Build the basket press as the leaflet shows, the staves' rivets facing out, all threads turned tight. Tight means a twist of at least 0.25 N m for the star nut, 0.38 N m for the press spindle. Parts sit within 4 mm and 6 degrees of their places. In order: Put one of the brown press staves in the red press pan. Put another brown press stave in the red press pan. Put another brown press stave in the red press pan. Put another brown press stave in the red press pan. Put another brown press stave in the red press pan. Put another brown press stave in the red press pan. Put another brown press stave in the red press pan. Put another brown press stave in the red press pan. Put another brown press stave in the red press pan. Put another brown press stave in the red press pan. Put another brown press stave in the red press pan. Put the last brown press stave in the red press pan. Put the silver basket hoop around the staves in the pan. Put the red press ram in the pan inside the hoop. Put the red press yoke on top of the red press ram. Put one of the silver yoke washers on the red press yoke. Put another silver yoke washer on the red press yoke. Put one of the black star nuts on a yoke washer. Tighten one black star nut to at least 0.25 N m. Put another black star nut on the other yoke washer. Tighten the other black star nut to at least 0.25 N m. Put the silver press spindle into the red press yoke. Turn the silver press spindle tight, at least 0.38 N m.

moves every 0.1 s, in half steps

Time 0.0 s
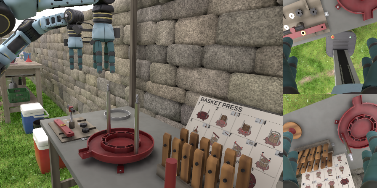C512 R471514424500600500470500596111t519434631i519566631m481566631r481434631e413480377 L424522505500600500530500405112t519566631i519434631m481434631r481566631e355480537

R498500499 L498498499
R497494498 L498494499
R497484498e502488504 L498484499e503486499
R497468498e502470504 L497470498e503470499
R498452499e502456504 L497452498e503454499
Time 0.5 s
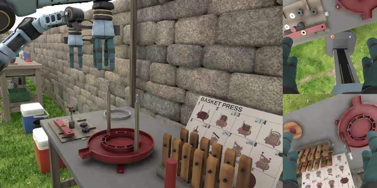C512 R471511424500600500470500596111t519434631i519566631m481566631r481434631e413478377 L424519505500600500530500405112t519566631i519434631m481434631r481566631e355479537

R498438499e502448508 L496438500e504446498
R498434499e502446508 L497434501e504444498
R497436501e502446508 L498436499e504442498
R497440501e501446505 L498440499e504444498
R498444499e502446504 L498444499e503444499
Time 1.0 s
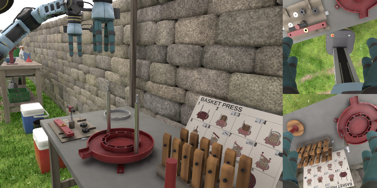C512 R471498424500600500470500596111t519434631i519566631m481566631r481434631e413467378 L424506505500600500530500405112t519566631i519434631m481434631r481566631e356467537

R497444498e501446503 L498442499e503444499
R497444498e501446503 L498442499e503444499
R497444498e501446503 L498444499e503446499
R497444498e502448504 L498444499e503446499
R498446499e502448504 L498448499e503448499
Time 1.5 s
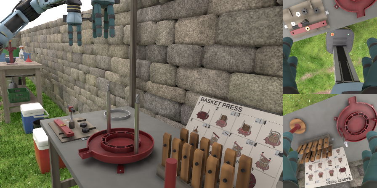C512 R471487423500600500470500596111t519434631i519566631m481566631r481434631e413455378 L424494505500600500530500405112t519566631i519434631m481434631r481566631e356456537

R497456501e503450499 L497456501e502448501
R498470499e504462498 L496470500e502462504
hold
R497494498 L497494498
hold
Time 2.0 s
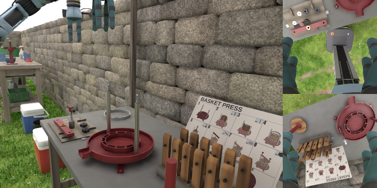C512 R471482424500600500470500596111t519434631i519566631m481566631r481434631e413448377 L424490505500600500530500405112t519566631i519434631m481434631r481566631e355449538

hold
hold
B501499501
B505495504
B513488511
B523480519
